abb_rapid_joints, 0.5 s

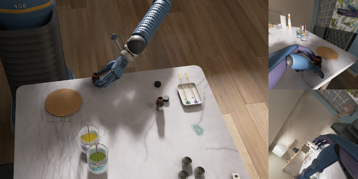R joints 61 43 -37 122 24 -41 135, 766 -92 356, 38 92 9, 92 -39 1, 116, tips 15 -27 139, 23 111 142, 6 111 142, -11 111 137. L joints -20 73 18 131 106 -31 22, 508 315 33, -6 -81 -58, -99 14 -10, 52, tips 15 -9 144, 23 -76 142, 6 -76 142, -9 -32 70. Torso joints 218. Camera 1699 231 1243, -66 14 -73, 19 98 2
T_ROB_R: MoveAbsJ [61.2,43.4,-37.0,122.4,24.2,-41.4,134.5], vmax, fine, tool0;
T_ROB_R: g_MoveTo 116.2;
T_ROB_R: Set_thumb [15.0,-27.0,138.7];
T_ROB_R: Set_index [23.0,110.7,142.2];
T_ROB_R: Set_middle [6.1,110.9,142.1];
T_ROB_R: Set_ring [-10.6,111.5,137.5];
T_ROB_L: MoveAbsJ [-19.5,72.5,17.7,131.1,106.5,-30.7,21.7], vmax, fine, tool0;
T_ROB_L: g_MoveTo 52.3;
T_ROB_L: Set_thumb [15.1,-8.5,144.2];
T_ROB_L: Set_index [23.4,-75.7,141.8];
T_ROB_L: Set_middle [6.2,-76.0,141.6];
T_ROB_L: Set_ring [-8.8,-32.0,69.7];
Set_torso [217.5];

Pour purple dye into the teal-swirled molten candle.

T_ROB_R: MoveAbsJ [61.1,43.4,-37.0,122.4,24.1,-41.4,134.5], vmax, fine, tool0;
T_ROB_L: MoveAbsJ [-19.6,73.5,16.2,131.5,105.7,-28.8,22.2], vmax, fine, tool0;
T_ROB_L: g_MoveTo 44.4;
T_ROB_L: Set_thumb [14.4,-12.0,144.2];
T_ROB_L: Set_index [23.4,-68.8,142.0];
T_ROB_L: Set_middle [6.2,-73.1,142.6];
T_ROB_L: Set_ring [-9.0,-31.5,70.6];
